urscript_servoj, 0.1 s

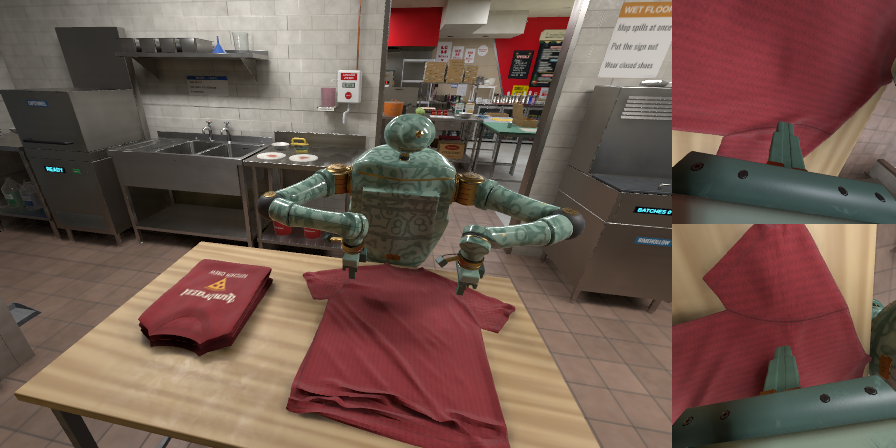R joints 96 39 -90 121 -120 110 136, 384 -132 871, -21 0 -98, -98 -2 21, 0. L joints 99 53 -93 124 130 -110 16, 386 214 867, -20 1 -98, -98 0 20, 0. Torso joints 233. Base. Camera 1225 -25 1467, -88 -17 -43, -20 98 2
servoj([1.6834, 0.6742, -1.5705, 2.1097, -2.0947, 1.9275, 2.3656]) # right
rq_move(255) # right
servoj([1.7197, 0.9318, -1.6237, 2.1714, 2.2775, -1.9185, 0.2849]) # left
rq_move(255) # left
set_torso([0.233])
set_base([0.000, 0.000, 0.0000])

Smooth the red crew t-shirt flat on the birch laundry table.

servoj([1.6629, 0.6745, -1.5744, 2.1183, -2.0990, 1.9180, 2.3816]) # right
servoj([1.6999, 0.9361, -1.6314, 2.1785, 2.2664, -1.9065, 0.2867]) # left
